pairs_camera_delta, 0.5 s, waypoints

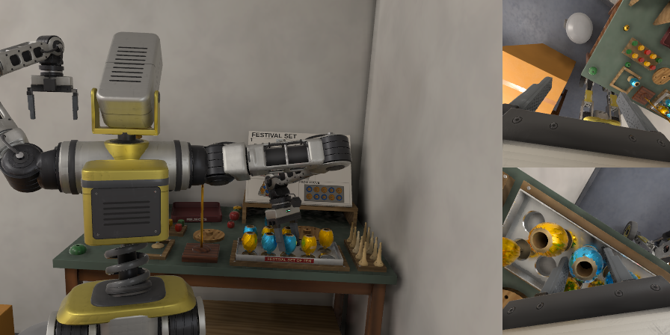R 119 243 1290, 19 98 -4, -73 11 -68, 58. L -614 -162 1279, -4 98 20, 97 -2 26, 110. Base. Camera 547, 4 -98 -20

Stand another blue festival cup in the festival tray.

R: position x=-9 y=-46 z=-3 rotation rx=+0.3 ry=+0.4 rz=+0.4 grip=+7 | L: position x=+0 y=+0 z=+0 | base forward=+0 left=+0 turn_left=+0.0
